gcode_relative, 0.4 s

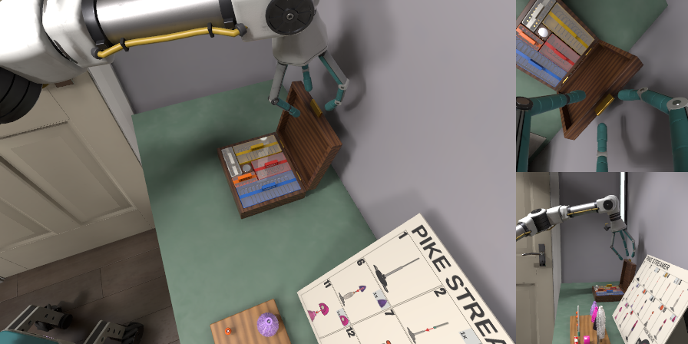R 649 -713 219, 22 -24 -95, 65 -69 32, 55, tips 0 -34 200, 30 17 200, -29 17 200. Base. Camera 207 -689 645, 52 9 -85, 19 -98 1

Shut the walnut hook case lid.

G91 G1 X4.8 Y-8.1 Z-7.4 A-0.9 B-0.7 C-4.8 S54.9
